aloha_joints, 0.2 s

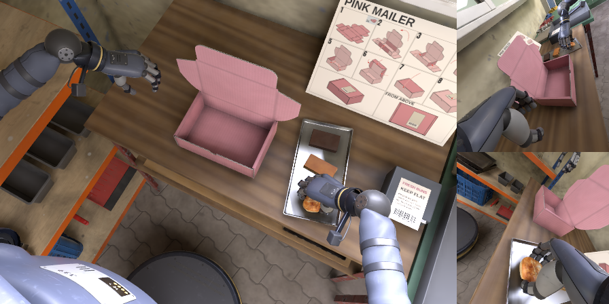R joints 41 54 -59 82 99 -56 -66, 506 -277 19, 0 0 -100, 26 97 0, 47, tips 15 17 125, 21 79 126, 4 80 125, -13 76 121, -28 77 109. L joints 41 55 -37 102 82 -66 -23, 541 242 190, 5 -6 -100, -60 80 -8, 41, tips 15 -19 124, 21 -75 125, 4 -76 126, -12 -75 121, -27 -78 110. Torso joints 767. Base. Camera 219 -228 981, 31 22 -93, 46 -89 -6
[0.717, 0.957, -0.638, 1.777, 1.428, -1.147, -0.407, 0.43, 0.015, -0.019, 0.124, 0.021, -0.075, 0.125, 0.004, -0.076, 0.126, -0.012, -0.075, 0.121, -0.027, -0.078, 0.110, 0.711, 0.948, -1.023, 1.436, 1.734, -0.985, -1.156, 0.49, 0.015, 0.017, 0.125, 0.021, 0.079, 0.126, 0.004, 0.080, 0.125, -0.013, 0.076, 0.121, -0.028, 0.077, 0.109, 0.767, 0.000, 0.000, 0.000]

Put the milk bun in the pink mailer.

[0.716, 0.958, -0.638, 1.778, 1.429, -1.146, -0.407, 0.43, 0.015, -0.020, 0.124, 0.021, -0.075, 0.126, 0.004, -0.075, 0.126, -0.012, -0.074, 0.121, -0.027, -0.078, 0.110, 0.742, 0.986, -1.007, 1.506, 1.731, -1.020, -1.094, 0.44, 0.016, 0.019, 0.125, 0.021, 0.076, 0.126, 0.004, 0.079, 0.125, -0.013, 0.073, 0.121, -0.028, 0.075, 0.109, 0.767, 0.000, 0.000, 0.000]
